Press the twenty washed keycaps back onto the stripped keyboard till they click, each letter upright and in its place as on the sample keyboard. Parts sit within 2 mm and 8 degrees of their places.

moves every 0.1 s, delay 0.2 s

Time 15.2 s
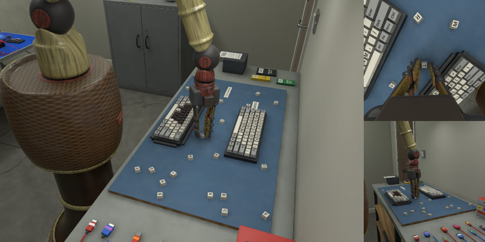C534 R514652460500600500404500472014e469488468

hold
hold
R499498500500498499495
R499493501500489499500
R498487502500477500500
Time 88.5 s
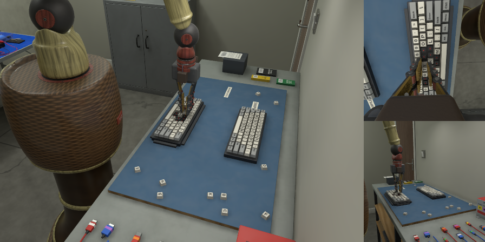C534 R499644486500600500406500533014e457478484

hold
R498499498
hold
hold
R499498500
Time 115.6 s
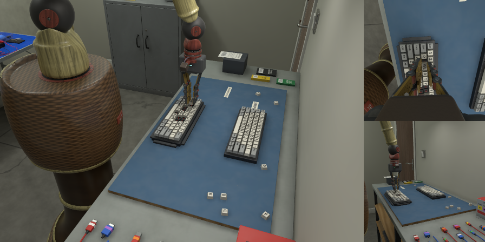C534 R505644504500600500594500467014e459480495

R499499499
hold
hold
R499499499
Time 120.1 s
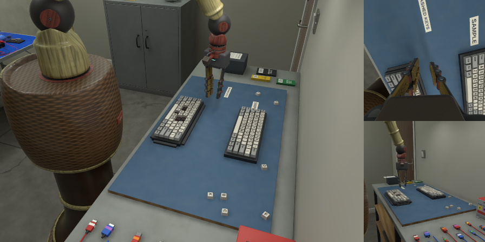C534 R534643517500600499582500443028e473491502

R551498522500514499500
R551498522500514499500
R551500522501513499500
R550503521501513499500
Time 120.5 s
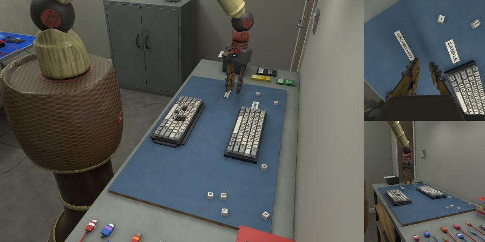C534 R556643527499600499569500428028e483503507

R547507520500513499500
R534510515500510498500
R519511509501506498500
R507506502501503498500
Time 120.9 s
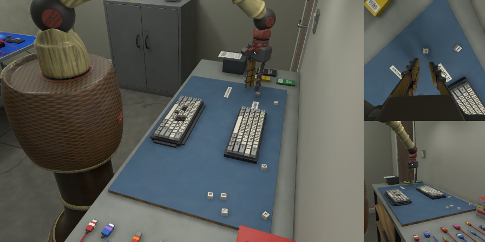C534 R577646536499600499555500416028e493520511

Re508509502
hold
hold
R498505500500500500500
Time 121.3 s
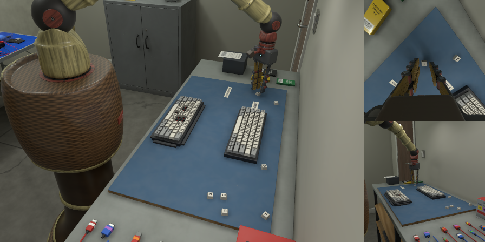C534 R580649537500600500551500414028e494522511

R498510500
R498509499
R500503499500500500482
R499500499
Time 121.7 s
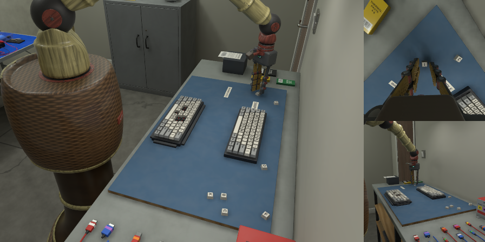C534 R580652538500600500551500414028e495524512

hold
hold
hold
hold
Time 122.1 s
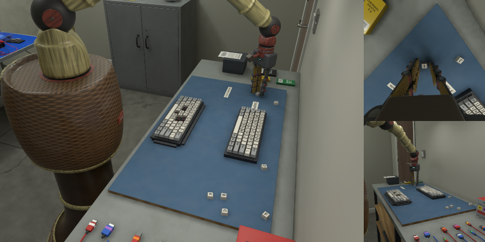C534 R580653537500600500551500414026e495525512

hold
hold
R497496498500501500500
R493486495500504500495
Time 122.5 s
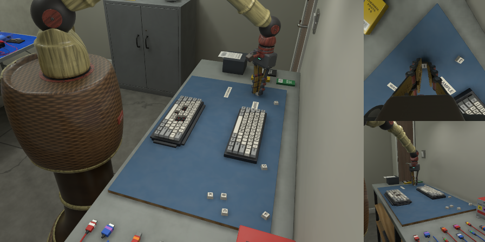C534 R580653538500600500551500414014e495525512

R486475490500507499500
R471471479501511499500
R455476469500513500500
R447485463500514501500
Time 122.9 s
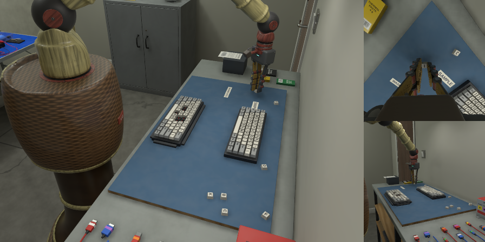C534 R574645533501600500542500409014e490513509

R447492462500515501500
R447498462500515502500
R447499463500515502500
R447499463499515501500
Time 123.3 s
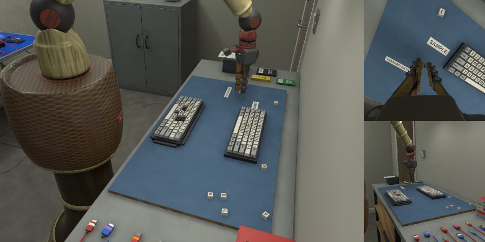C534 R552642517501600501522500402014e479496501

R446499462499515501500
R445499462500514501500
R446499462500514501500
R447498462499515501500
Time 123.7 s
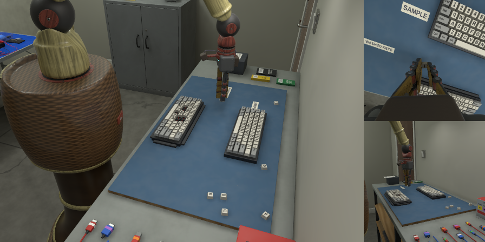C534 R530642501501600501500501400014e469486492

R447499462499515501500
R447501462500515501500
R449502464500514501500
R461504472499511501500
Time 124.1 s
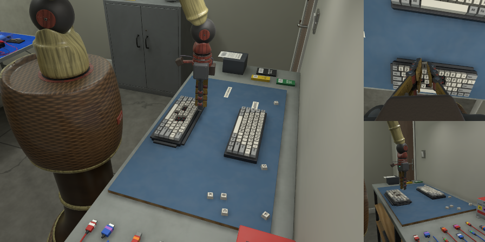C534 R508642485501600501478501402014e459479483

R474505482499507501500
R488503492499503501500
hold
R500499499
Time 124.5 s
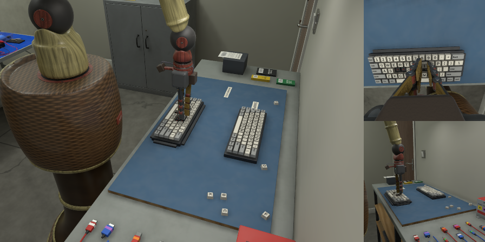C534 R496644477500600500467500406014e456477479

hold
hold
hold
R499498499
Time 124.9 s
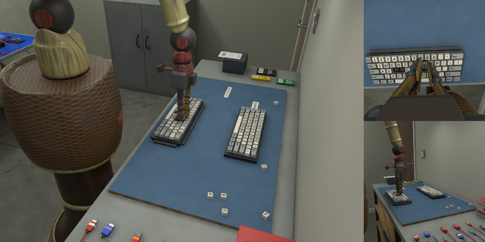C534 R496644477500600500467500406014e456478479

R499498499
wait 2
R499501499
R499504499
R499505499
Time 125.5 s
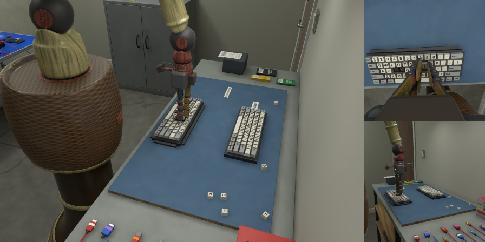C534 R496644477500600500467500406014e456478479

R500503499500500499510
R499501499500500499508
hold
hold
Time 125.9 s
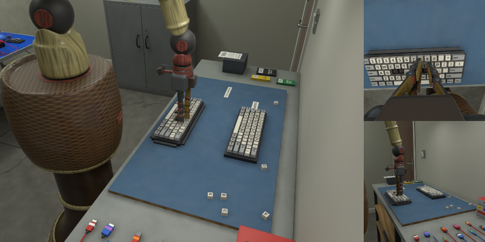C534 R496646477500600500467500406015e457479479

hold
hold
hold
hold
